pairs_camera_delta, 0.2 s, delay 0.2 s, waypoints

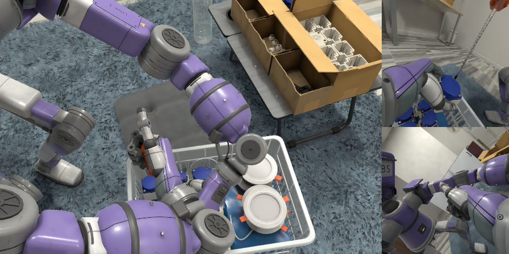R -132 33 622, -95 -23 19, 30 -79 53, 0, tips 67 95 79, 22 42 69, 5 43 68, -12 40 66. L -38 183 825, -75 30 59, 13 -81 57, 64, tips 14 -5 124, 20 -80 125, 4 -89 126, -13 -84 121. Camera 1166, -4 -58 -82

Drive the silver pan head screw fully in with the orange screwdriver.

R: position x=-2 y=+2 z=-1 rotation rx=+0.0 ry=-0.3 rz=-0.2 thumb thumb_x=-3 thumb_y=+1 thumb_z=+0 index index_x=+0 index_y=+1 index_z=-5 middle middle_x=+1 middle_y=+2 middle_z=-4 ring ring_x=+0 ring_y=+1 ring_z=-2 | L: position x=+1 y=-1 z=-1 rotation rx=+0.0 ry=-0.2 rz=-0.4 grip=-14 thumb thumb_x=+3 thumb_y=-37 thumb_z=-7 index index_x=-1 index_y=+23 index_z=-5 middle middle_x=+0 middle_y=+13 middle_z=-2 ring ring_x=+2 ring_y=+5 ring_z=-1
